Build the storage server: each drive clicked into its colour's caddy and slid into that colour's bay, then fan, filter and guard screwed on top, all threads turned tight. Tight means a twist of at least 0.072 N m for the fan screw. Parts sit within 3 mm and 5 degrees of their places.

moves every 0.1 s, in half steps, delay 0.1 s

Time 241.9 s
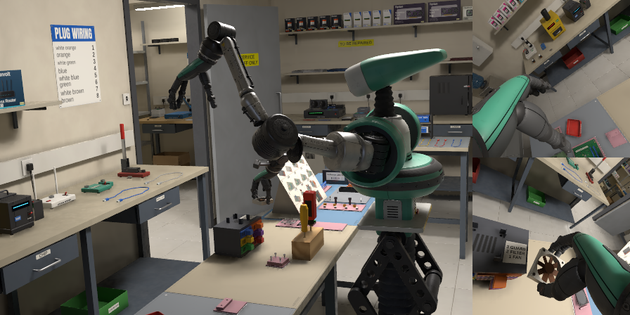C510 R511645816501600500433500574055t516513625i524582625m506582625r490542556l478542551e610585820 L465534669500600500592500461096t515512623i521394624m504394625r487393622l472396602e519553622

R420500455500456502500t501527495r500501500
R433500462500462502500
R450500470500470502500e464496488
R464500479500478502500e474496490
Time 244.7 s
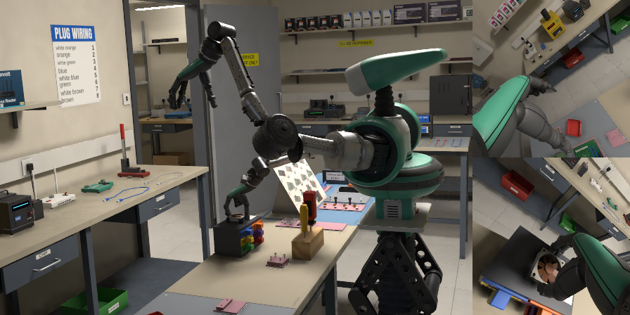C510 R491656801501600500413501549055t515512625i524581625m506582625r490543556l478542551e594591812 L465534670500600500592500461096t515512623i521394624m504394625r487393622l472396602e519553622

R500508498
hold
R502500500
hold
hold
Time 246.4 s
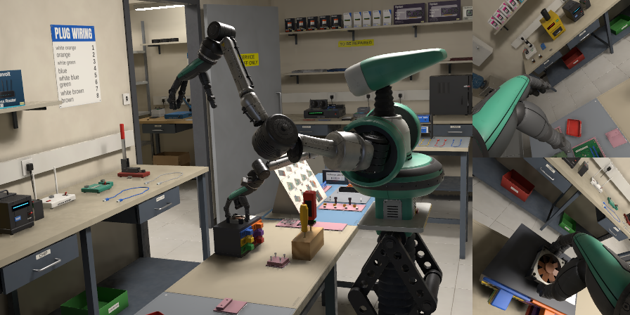C510 R492657800501600500413501549061t515510625i523585625m506585625r490543556l478542551e594592812 L465534669500600500592500461096t515512623i521394624m504394625r487393622l472396602e519553622

Rt500494500i500507500m500509500r500498506
Ri500503500m500509500r500499505l501498506
hold
R500490500r500500502l500500503
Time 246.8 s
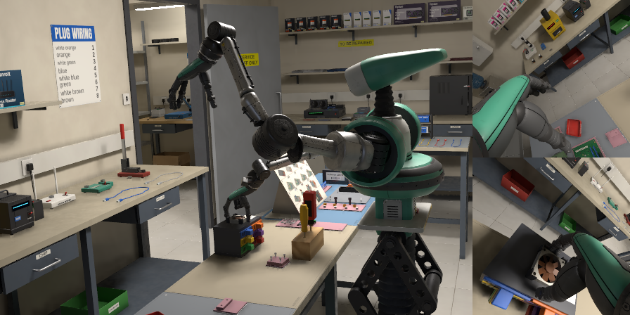C510 R492657800501600500413501549074t515503625i524591625m506594625r490541561l478540556e594592812 L466534669500600500592500461096t515512623i521394624m504394625r487393622l472396602e519553622

R500474500r500500502l500500502e499482506
R500450500500504500500m500497500r500500502l500500502
R500428500500512500500m500496500r500500502
R519426515500524500500m500496500r500500502
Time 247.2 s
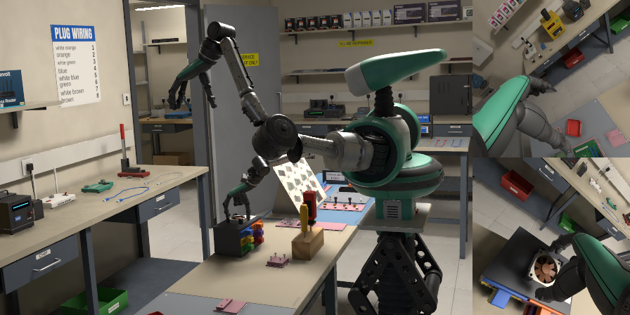C510 R492650800501600500414501551074t515503625i523590625m506594625r490541564l478539559e594588813 L465534669500600500592500461096t515512623i521394624m504394625r487393622l472396602e519553622

R552442543500538500500
R579466568500546500500r500499501
R591484579498546500500r500499501e569482530
R596496582498544500500
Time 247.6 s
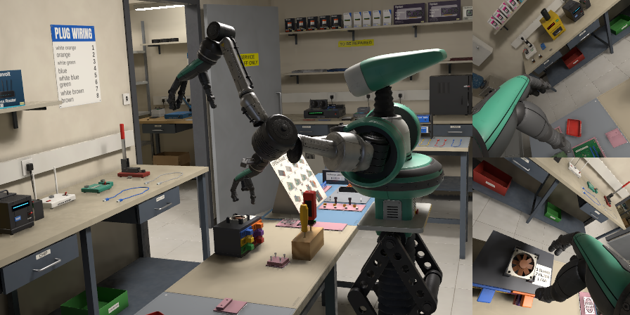C510 R503640810501600500431501572073t515503625i523590625m506591625r490541566l478539559e604584818 L465534669500600500592500461096t515512623i521394624m504394625r487393622l472396602e519553622

R596500582500544500500
R596502582500544498500
R596500582500544498500
R594504581500544500500
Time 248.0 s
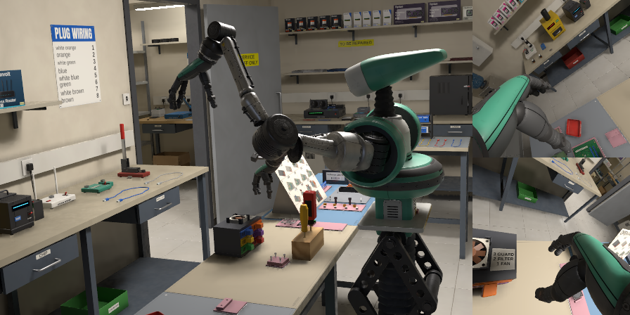C510 R523639827500600499457501590073t515503625i523590625m506591625r490540566l478539559e620582822 L466534669500600500592500461096t515512623i521394624m504394625r487393622l472396602e519553622

R594512579500544500500
R593524579500544498500
R587540576500544498500
R582556570500544500500
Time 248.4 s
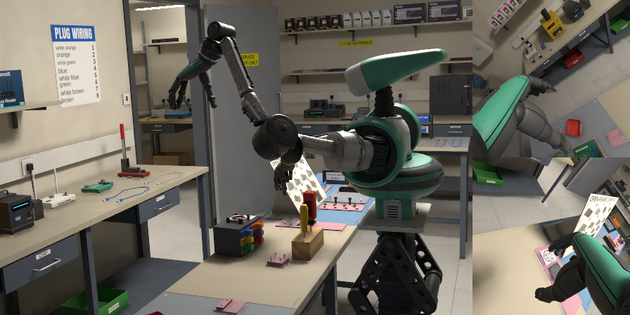C510 R542643844500600499488501599073t515503625i523590625m506591625r490540566l478539559e631581823 L466534669500600500592500461096t515512623i521394624m504394625r487393622l472396602e519553622

R575568565502544500500e519504498
R567572557502542500500e504506499
R558572550500538498500
R550566542500532498500
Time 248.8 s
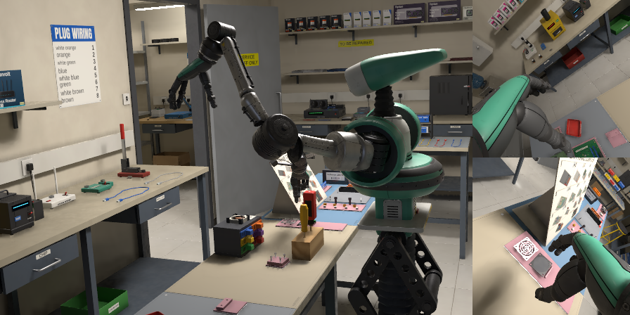C510 R557657857500600499519501598073t515503625i523590625m506591625r490540566l478539559e633582822 L466534669500600500592500461096t515512623i521394624m504394625r487393622l472396602e519553622

R541556534502526500500
R534544529502522500500
R526534520500516500500
R516522512500510500500
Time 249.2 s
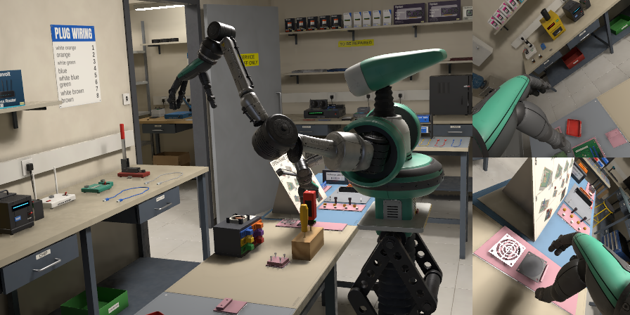C510 R566669865500600500537500593073t515503625i523590625m506591625r490540566l478539559e632585822 L465534669500600500592500461096t515512623i521394624m504394625r487393622l472396602e519553622

R507508506
R501500502
hold
hold
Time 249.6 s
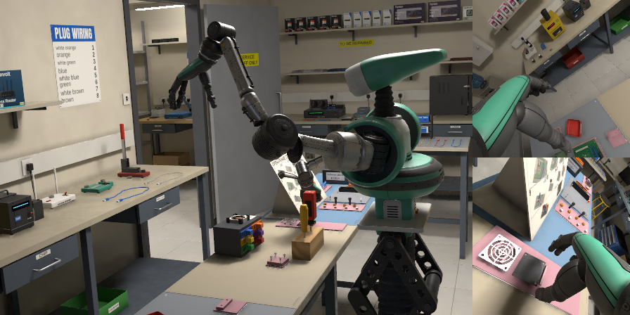C510 R567671866500600500540500592073t515503625i523590625m506591625r490540566l478539559e632586822 L466534669500600500592500461096t515512623i521394624m504394625r487393622l472396602e519553622

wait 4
R498520501
R497540503
R498550501
R500546502
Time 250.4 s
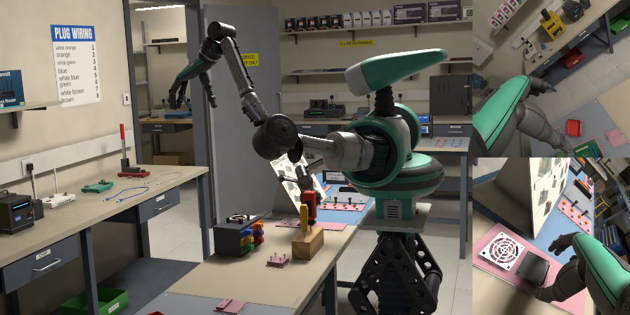C510 R567678866500600500540500592073t515503625i523590625m506591625r490540566l478539559e629589821 L466534669500600500592500461096t515512623i521394624m504394625r487393622l472396602e519553622

R500536500
R502524500
R500512500
hold
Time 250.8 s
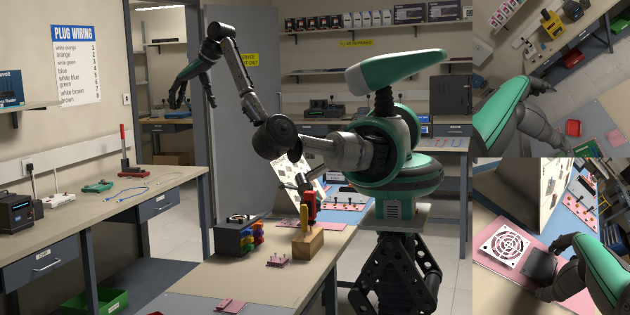C510 R566683867500600500540500592073t515503625i523590625m506591625r490540566l478539559e627591821 L465534669500600500592500461096t515512623i521394624m504394625r487393622l472396602e519553622

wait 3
R500502500
hold
R500504500
hold
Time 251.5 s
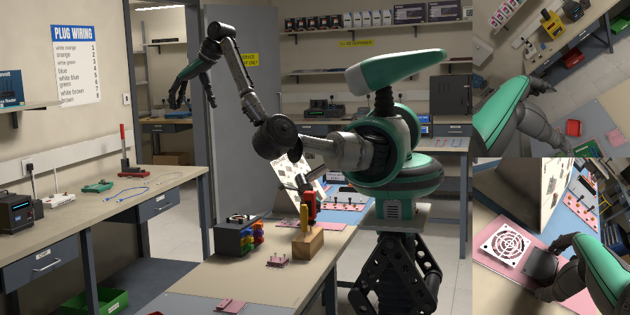C510 R566684867500600500540500592073t515503625i523590625m506591625r490540566l478539559e627592821 L466534669500600500592500461096t515512623i521394624m504394625r487393622l472396602e519553622

R500504500
hold
R500502500
R500502500
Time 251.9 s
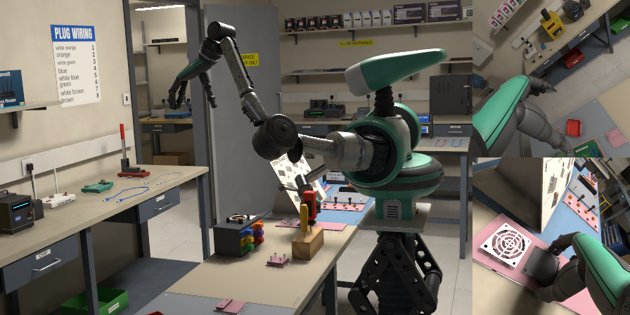C510 R566685867500600500540500592073t515503625i523590625m506591625r490540566l478539559e626592821 L465534669500600500592500461096t515512623i521394624m504394625r487393622l472396602e519553622

R500504498
R500504498
hold
R500500500
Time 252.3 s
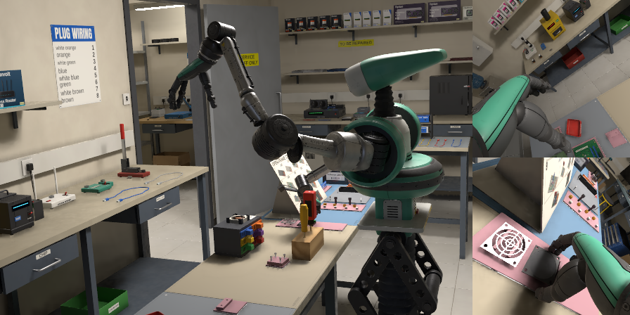C510 R566685866500600500540500592073t515503625i523590625m506591625r490540566l478539559e626592821 L466534669500600500592500461096t515512623i521394624m504394625r487393622l472396602e519553622

hold
Rm500499501
hold
Rm500499501
R500500500m500499500
R502500500t500504500i500495500m500495500
R502502500
Ri500495500m500495500
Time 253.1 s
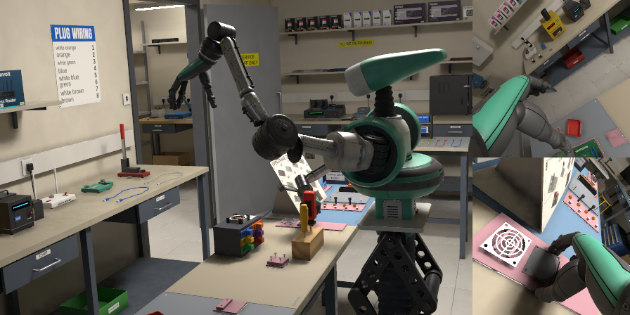C510 R567685867500600500540500592069t515505625i523588625m506589626r490540566l478539559e626592821 L465534669500600500592500461096t515512623i521394624m504394625r487393622l472396602e519553622

Rt500504500i500495500m500495500
Ri500495500m500495500
Rt500504500i500495500m500495500
Rt500504500i501500500m500495500
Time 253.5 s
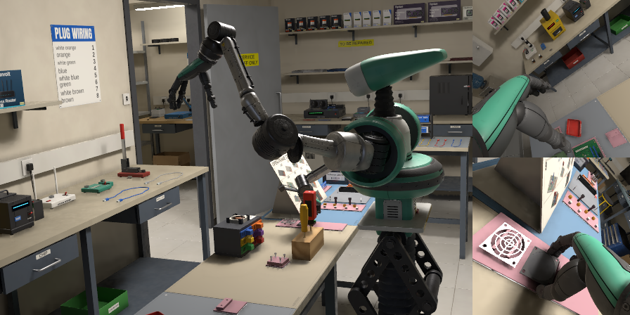C510 R567685867500600500540500592060t515508625i524582625m506584625r490540566l478539559e626592821 L466534669500600500592500461096t515512623i521394624m504394625r487393622l472396602e519553622

Rt500499500m500495500
Rm500495500
Rt500501500i499499500m500499500
Rt500505500i499498500r500500498l501500499
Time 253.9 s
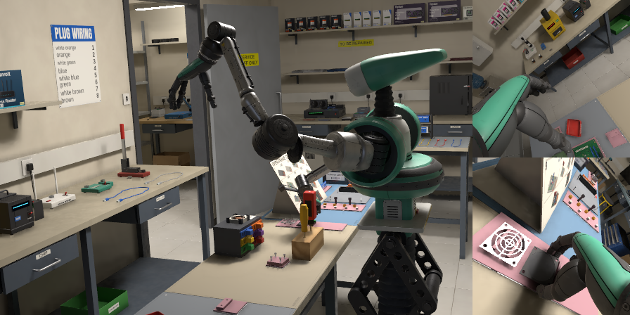C510 R567685867500600500540500592059t515507625i524582625m506580625r490540566l478539559e626592821 L466534669500600500592500461096t515512623i521394624m504394625r487393622l472396602e519553622

Rr500500497l501500498
hold
R502500500i500498500m500499500r500501498l500500498
Rr500501498
